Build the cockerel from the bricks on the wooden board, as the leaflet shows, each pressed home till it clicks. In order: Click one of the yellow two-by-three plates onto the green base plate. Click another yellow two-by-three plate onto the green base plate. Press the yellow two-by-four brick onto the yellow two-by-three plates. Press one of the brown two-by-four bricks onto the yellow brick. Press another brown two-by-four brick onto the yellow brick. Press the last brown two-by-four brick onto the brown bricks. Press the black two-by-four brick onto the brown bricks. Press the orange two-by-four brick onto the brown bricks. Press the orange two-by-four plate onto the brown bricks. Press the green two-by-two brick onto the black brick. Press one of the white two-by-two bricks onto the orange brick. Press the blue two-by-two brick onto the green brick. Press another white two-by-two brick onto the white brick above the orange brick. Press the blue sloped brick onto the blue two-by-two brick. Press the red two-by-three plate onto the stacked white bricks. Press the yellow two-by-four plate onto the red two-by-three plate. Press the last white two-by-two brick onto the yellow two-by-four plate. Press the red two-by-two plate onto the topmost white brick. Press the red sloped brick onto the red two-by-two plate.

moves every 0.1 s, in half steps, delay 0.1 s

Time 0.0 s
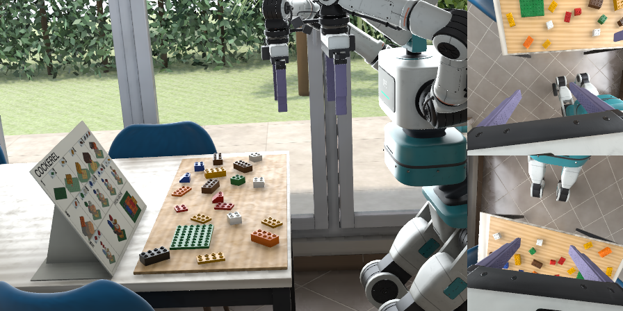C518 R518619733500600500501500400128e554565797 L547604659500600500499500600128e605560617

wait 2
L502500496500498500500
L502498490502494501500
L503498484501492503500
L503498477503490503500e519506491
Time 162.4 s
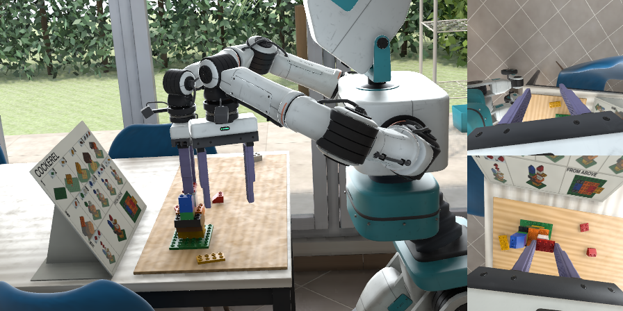C518 R455651663501600500507499600047e504580719 L481630581500600500401500484075e533584531

R500504500
R500506500
R500506500
R501508498
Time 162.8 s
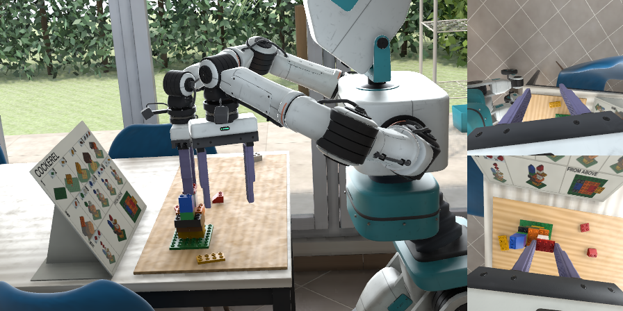C518 R455651663500600500507500600047e504581719 L481630581500600500401500484075e533584531

R501512498
R501516498
R503518499
R503520499
hold
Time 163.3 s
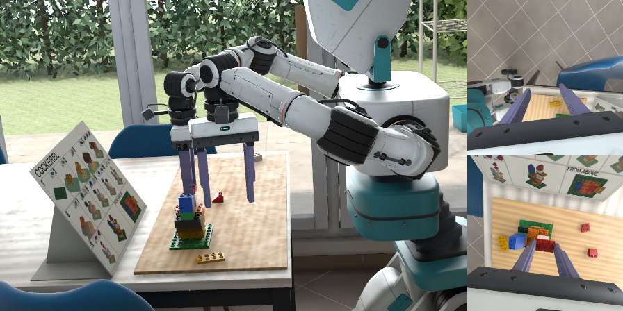C518 R455652663500600500507500600047e504581719 L481630581500600500401500484075e533584531

R501514498
R501508498
R500502500
hold
R500500500
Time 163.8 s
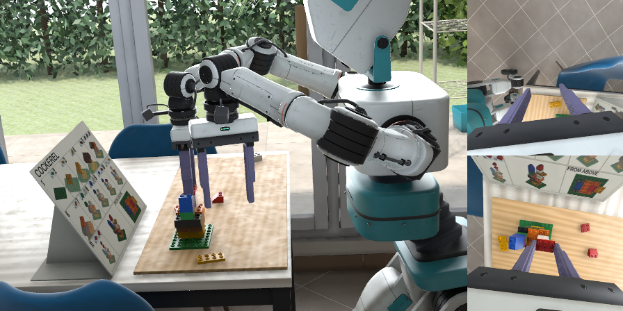C518 R455652663500600500507500600047e504581719 L481630581500600500401500484075e533584531

hold
hold
R500500500500500500513
hold
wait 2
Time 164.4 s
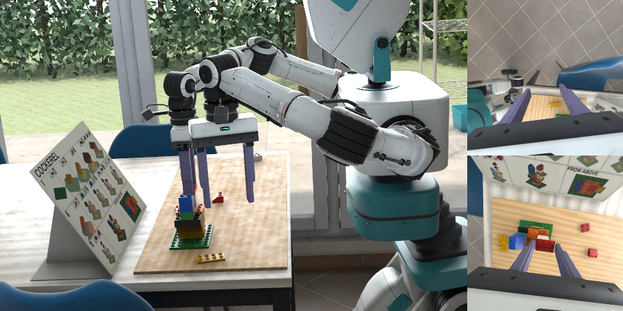C518 R455652663500600500507500600060e504581719 L481630581500600500401500484075e533584531

hold
hold
R500488500 L496508509
R500466500 L492522525
R507456520500498500500 L486538544
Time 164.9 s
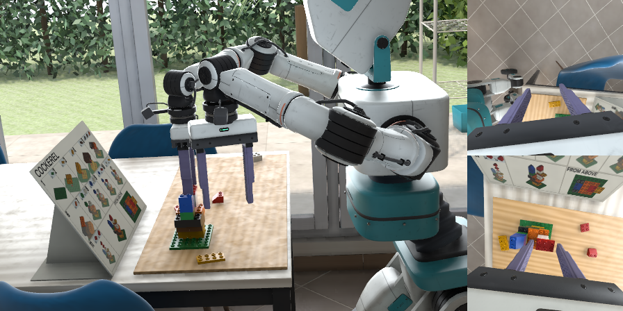C518 R455650663500600500507500600060e504581719 L480631582500600500401500484075e533584532

R519464556500494500500e525472554 L478552560
R530484591500490500500e534478589 L475562574
R537502607498486499500e539492606 L473570582500500500500
R539516612498486499500 L471574583
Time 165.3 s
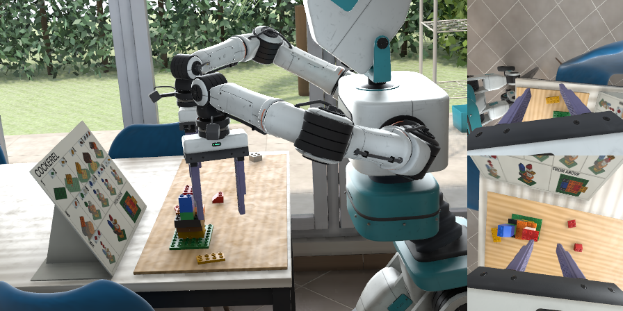C518 R460644677500600500501500600060e509576730 L475643596500600500401500484075e524585538

R540520615501486498500 L471574583
R540520615503486499500 L472574580
R540520615501486498500 L476572572e458518558
R540520615501486498500 L480566557
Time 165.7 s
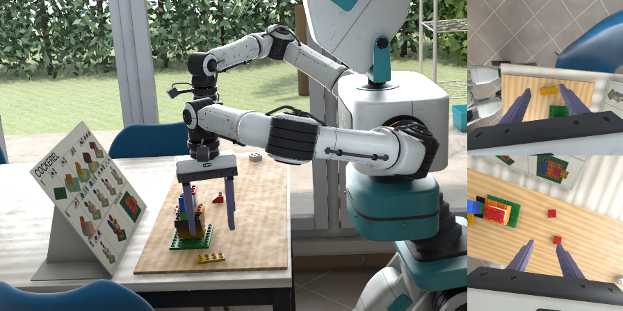C518 R469649706499600499489500599060e523580759 L468662616501600500401501484075e510590554

R540520615501486498500 L487554536
R540520615501486498500 L493538517
R538520614503488499500e572534559 L498520506
R538520614503488499500
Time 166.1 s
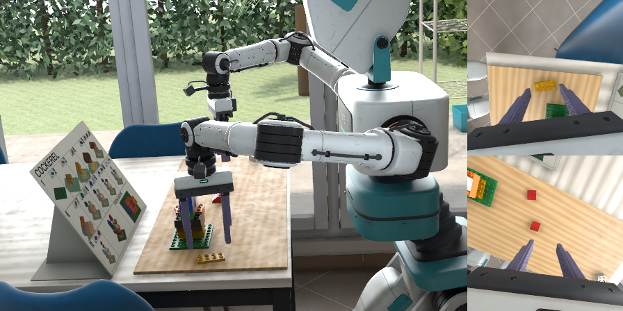C518 R477653729500600499479501598060e535587773 L466671621500600500401500484075e506593559

R541520613501486498500 L500502500
R540520615501486498500
R538520614503486499500 L500500500
R538520614503486499500
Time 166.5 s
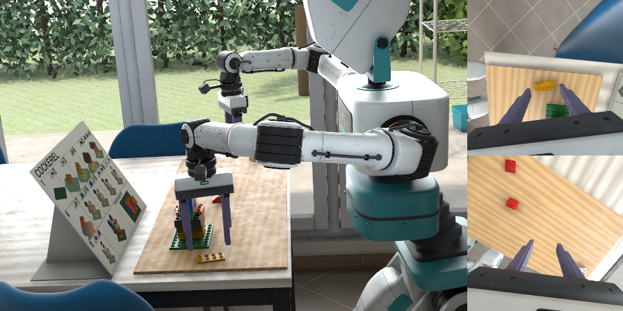C518 R485657754500600499469501595060e552597784 L466671621500600500401500484075e506594559

R540520615502486501500
R540520615502486501500
R538520614503488499500
R533524606503488499500
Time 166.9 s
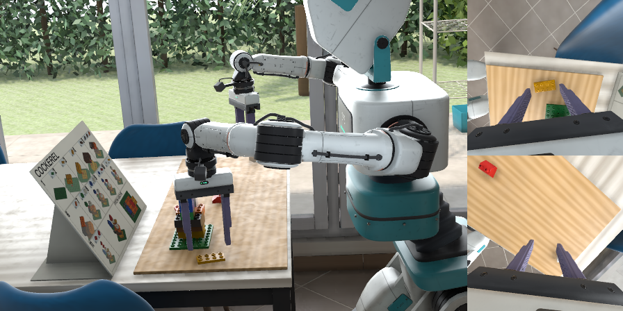C518 R494662780499600499459501591060e566609788 L466671621500600500401500484075e506594559

R529530591503490499500
R520532565503492499500
R509532534
R503522514
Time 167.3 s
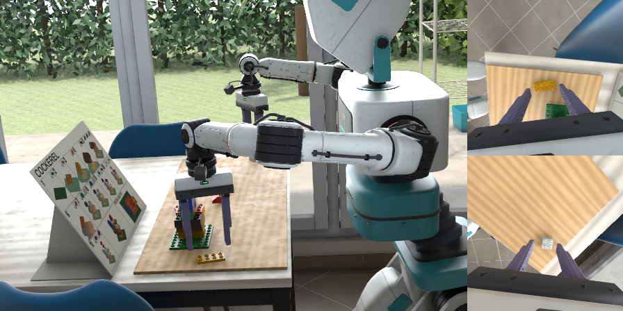C518 R499670797500600500452500588060e573615789 L466671621500600500401500484075e506594559

R500510504
R499502502
hold
hold
L500516500
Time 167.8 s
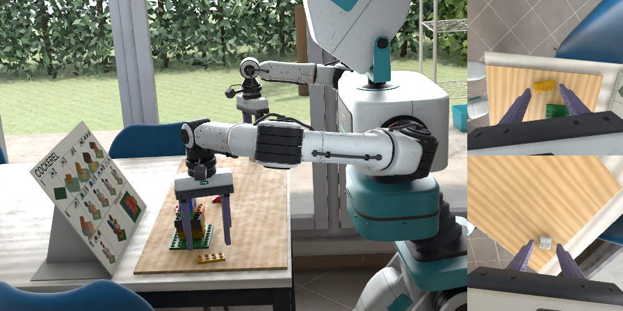C518 R499671798500600500452500588060e573615789 L466671621500600500401500484075e506594559

L503530499
L503536499
L500532500
L500522500
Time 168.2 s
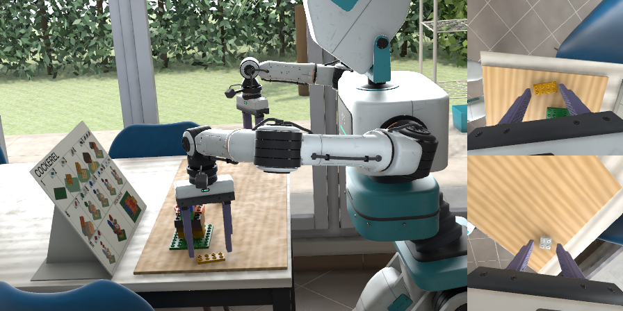C518 R499671798500600500452500588060e573615789 L467676621500600500401500484075e506596559

L500510500
hold
hold
hold
L500500500500500500460
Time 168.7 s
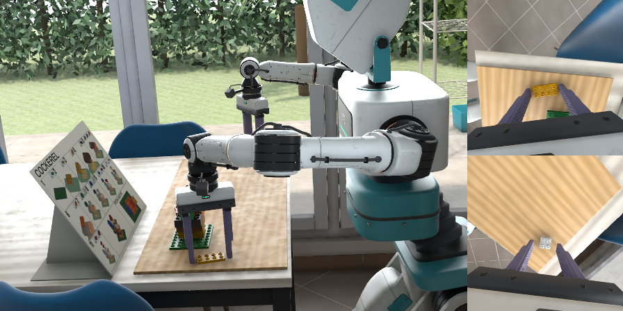C518 R499671798500600500452500588060e573615789 L467679621500600500401500484075e505598559

L500500500500500500460
L500500500500500500460
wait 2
L500500500500500500460
L500500500500500500490
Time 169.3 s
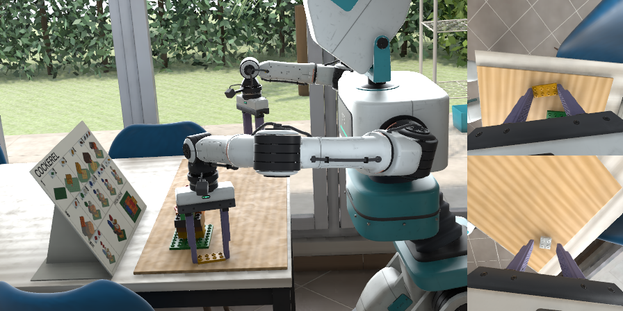C518 R499671798500600500452500588060e573615789 L467679621500600500401500484063e505598559

L500500500500500500490
L500490500500500500490
L500470500
L498444504500496500500
L497422512500490500500
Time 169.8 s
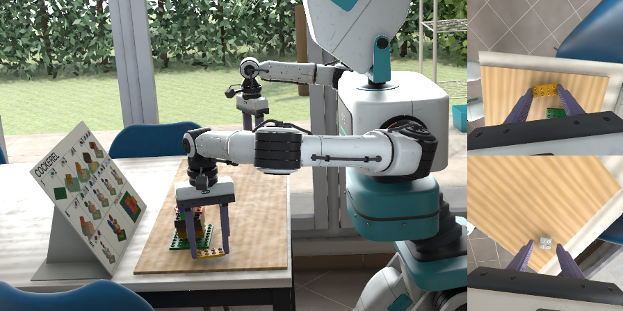C518 R499671798500600500452500588060e573615789 L467675621500600500401500483063e506596558

L496402520500482500500
L496386529498476499500e507440535
L493390543498464499500
L490412559500448500500
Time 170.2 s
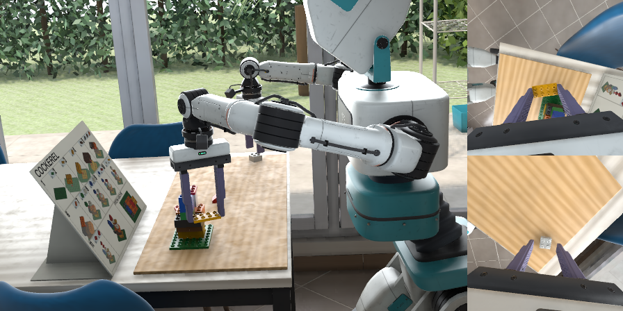C518 R499671798500600500452500588060e573615789 L465649628500600500407500463063e507583566

L487446577500432500500
L480476596500418500500
L479496604499410502500
L481502601499412502500
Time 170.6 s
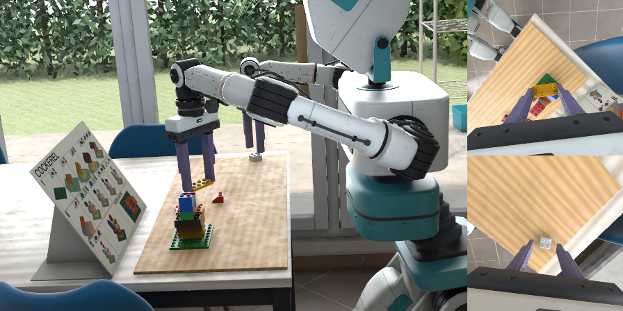C518 R499671798500600500452500588060e573615789 L461642648501600499445500417063e505579588

L484506589501422503500
L486514572501436503500
L489524550501456503500
L494530524501478503500
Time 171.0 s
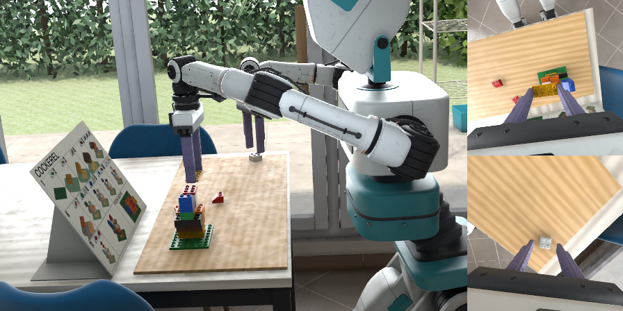C518 R499671798500600500452500588060e573615789 L458645664501600500490500400063e505582606

L498526506
L498514499
hold
hold
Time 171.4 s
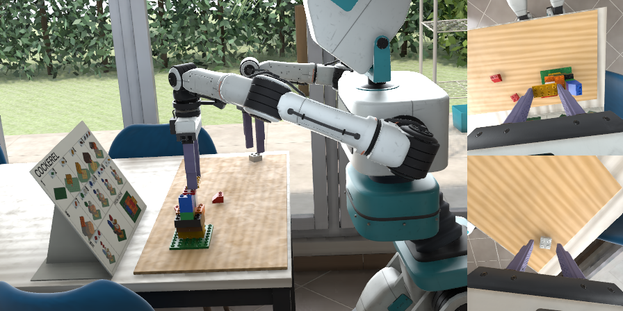C518 R499671798500600500452500588060e573615789 L458648665500600500493500400063e504583606

hold
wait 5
L491502501501500498500
L484502502
L487504501
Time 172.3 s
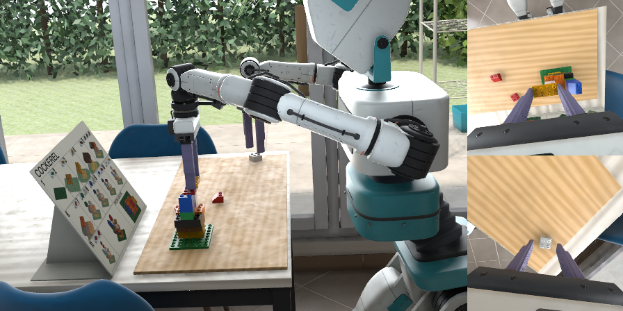C518 R499671798500600500452500588060e573615789 L457648665501600500493500400063e504584606

L493502501
L496502500
L498504499
L500504500
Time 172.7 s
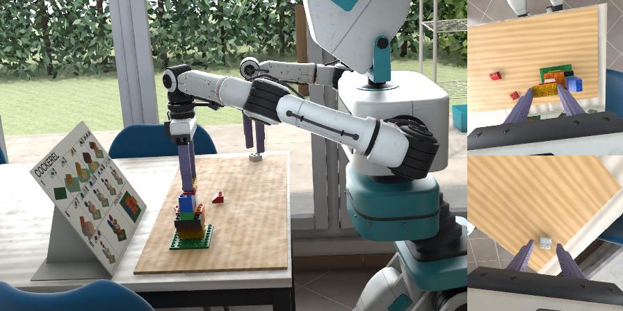C518 R499671798500600500452500588060e573615789 L455649665500600500493500400063e504586608

L500504500
L500504500
L500504500
L499506497
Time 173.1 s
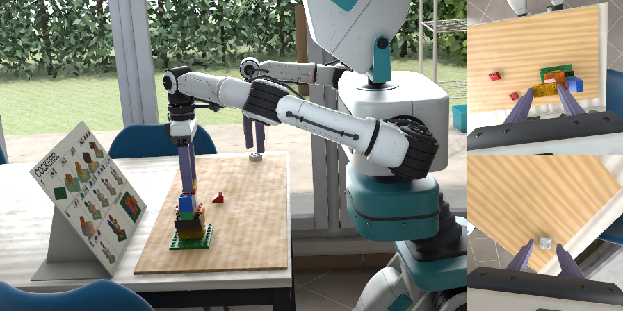C518 R499671798500600500452500588060e573615789 L455650665500600500493500400063e504586608

L500510496498500499500
L500514496
L500520496
L501522494
